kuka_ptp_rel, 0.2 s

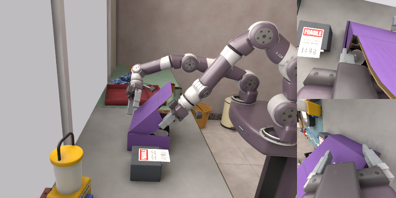R joints 4 67 6 39 -131 -76 141, 644 -64 122, 4 73 -68, 34 -65 -68, 94. L joints -14 2 40 107 -129 11 141, 500 111 136, 63 -1 -78, 0 -100 1, 2. Torso joints 606. Base. Camera 555 949 566, 1 -93 -36, -100 -4 6

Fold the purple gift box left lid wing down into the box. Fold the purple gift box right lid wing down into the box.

R: PTP_REL {A1 -0.62, A2 -1.27, A3 1.53, A4 1.71, A5 0.52, A6 1.60, A7 -3.61}
L: PTP_REL {A1 0.17, A2 0.69, A3 -1.41, A4 0.64, A5 1.01, A6 -0.54, A7 -1.05}
L: GRIP(15.9)
